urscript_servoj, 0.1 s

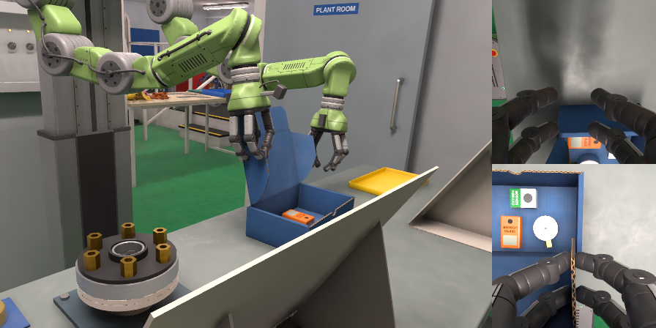R joints -17 21 46 49 129 131 -126, 634 -45 1067, 21 1 -98, 7 -100 1, 0, tips 19 -7 145, 18 7 145, -18 7 145, -18 -7 145. L joints 8 35 31 34 144 125 -51, 651 241 993, 0 -13 -99, 100 -2 0, 30, tips 18 23 146, 18 -23 147, -18 -22 146, -18 22 146. Torso joints 819. Base. Camera 1106 -683 1269, -59 76 -27, 78 62 5
servoj([-0.2937, 0.3628, 0.8037, 0.8536, 2.2548, 2.2828, -2.2010]) # right
rq_move(255) # right
set_thumb([0.019, -0.007, 0.145]) # right
set_index([0.018, 0.007, 0.145]) # right
set_middle([-0.018, 0.007, 0.145]) # right
set_ring([-0.018, -0.007, 0.145]) # right
servoj([0.1334, 0.6087, 0.5366, 0.5910, 2.5142, 2.1768, -0.8977]) # left
rq_move(195) # left
set_thumb([0.018, 0.023, 0.146]) # left
set_index([0.018, -0.023, 0.147]) # left
set_middle([-0.018, -0.022, 0.146]) # left
set_ring([-0.018, 0.022, 0.146]) # left
set_torso([0.819])
set_base([0.000, 0.000, 0.0000])

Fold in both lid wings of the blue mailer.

servoj([-0.2939, 0.3621, 0.8077, 0.8511, 2.2515, 2.2889, -2.2064]) # right
set_thumb([0.019, 0.000, 0.142]) # right
set_index([0.018, -0.006, 0.139]) # right
set_middle([-0.018, -0.005, 0.139]) # right
set_ring([-0.018, 0.006, 0.139]) # right
servoj([0.1373, 0.6234, 0.4937, 0.5965, 2.5473, 2.1363, -0.8254]) # left
set_thumb([0.018, 0.022, 0.146]) # left
set_base([0.000, 0.000, 0.0002])
